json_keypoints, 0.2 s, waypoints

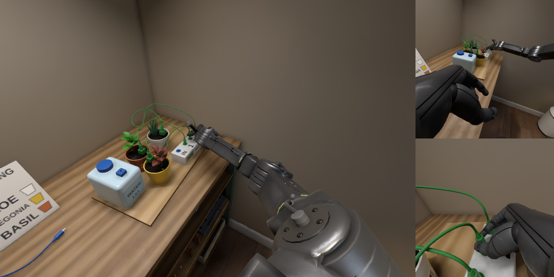R 680 -530 95, 79 18 -58, 23 -97 1, 3, tips 13 28 104, 13 50 106, 6 37 56, -8 35 49, -18 34 45. L 306 200 300, -49 -59 -64, -77 64 0, 14, tips 13 -20 104, 13 -58 105, 5 -36 62, -8 -34 56, -18 -33 50. Base. Head -46 37. Camera 113 -62 622, 55 -57 -61, -72 -70 0
{"right": {"points": [585.3, -551.4, 164.9, 677.8, -519.0, 94.7, 682.8, -541.0, 94.9], "thumb": [12.6, 28.3, 104.2], "index": [13.0, 50.3, 105.9], "middle": [5.5, 36.6, 55.7], "ring": [-8.2, 34.8, 49.3], "little": [-18.2, 34.3, 44.8]}, "left": {"points": [364.5, 270.1, 377.6, 292.5, 210.7, 300.2, 318.7, 188.7, 300.3], "thumb": [12.7, -20.4, 104.2], "index": [13.2, -58.0, 105.4], "middle": [5.4, -36.5, 62.0], "ring": [-8.2, -33.9, 55.6], "little": [-17.6, -33.3, 49.9]}, "base": [0.0, 0.0, 0.000], "head": [-0.802, 0.652]}

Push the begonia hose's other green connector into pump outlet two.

{"right": {"points": [585.1, -551.5, 160.1, 677.9, -520.4, 89.9, 682.4, -539.9, 90.0], "thumb": [13.6, 36.6, 101.8], "index": [14.1, 41.8, 103.2], "middle": [5.5, 36.8, 54.5], "ring": [-8.2, 35.8, 48.3], "little": [-18.2, 34.3, 43.8]}, "left": {"points": [364.4, 269.9, 377.6, 292.6, 210.4, 300.2, 318.5, 188.6, 300.3], "thumb": [12.8, -20.3, 104.2], "index": [13.1, -58.0, 105.4], "middle": [5.4, -37.0, 61.3], "ring": [-8.2, -33.9, 55.7], "little": [-17.4, -33.3, 50.0]}, "base": [0.0, -0.1, 0.000]}
